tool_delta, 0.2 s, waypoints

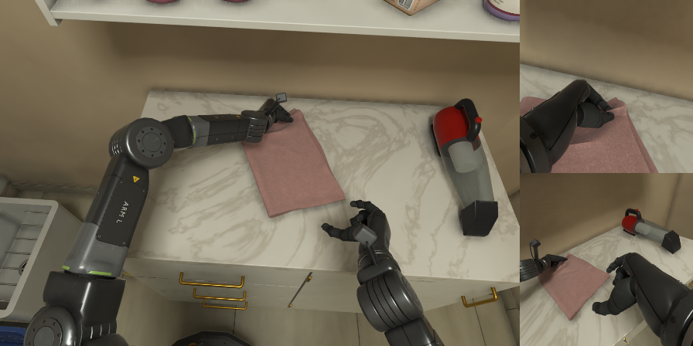R 184 604 258, -46 67 58, 78 0 62, 47, tips 15 4 124, 15 89 125, 6 43 74, -10 40 66, -21 39 60. L 104 752 658, 71 67 20, 32 -6 -95, 0, tips 16 -39 126, 16 -54 126, 6 -43 71, -10 -40 64, -21 -39 57. Camera 1631, 1 86 51, 100 -2 0

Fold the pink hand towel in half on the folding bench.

R500500500500500500501t500500500i500500500m500500500r500500499l500500500 L508499494500500500500t505457475i510542473m500500497r500500497l501500498
